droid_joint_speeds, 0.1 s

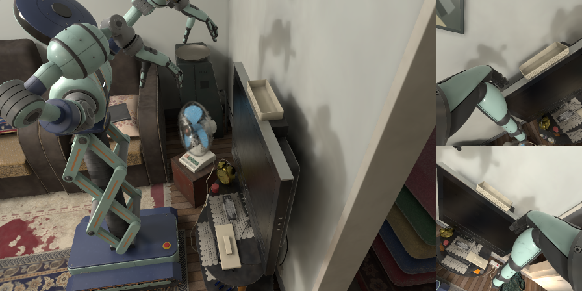R joints 14 128 33 118 -58 77 -137, 364 -268 891, 0 0 -100, 100 1 0, 96, tips 15 -12 123, 21 106 124, 4 106 125, -13 107 122. L joints 130 17 -84 83 -88 97 -115, 522 30 903, 0 0 -100, -100 0 0, 96, tips 15 12 123, 21 -106 124, 4 -106 125, -13 -107 122. Torso joints 459. Camera 415 -1203 1416, 11 75 -65, 99 -15 -1

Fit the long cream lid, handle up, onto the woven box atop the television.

[0.01, 0.02, 0.00, 0.00, 0.01, 0.01, 0.03, 0.00, 0.000, 0.000, 0.000, 0.000, 0.000, 0.000, 0.000, 0.000, 0.000, 0.000, 0.000, 0.000, -0.01, 0.01, 0.01, 0.00, 0.02, 0.00, -0.01, 0.00, 0.000, 0.000, 0.000, 0.000, 0.000, 0.000, 0.000, 0.000, 0.000, 0.000, 0.000, 0.000, 0.000]
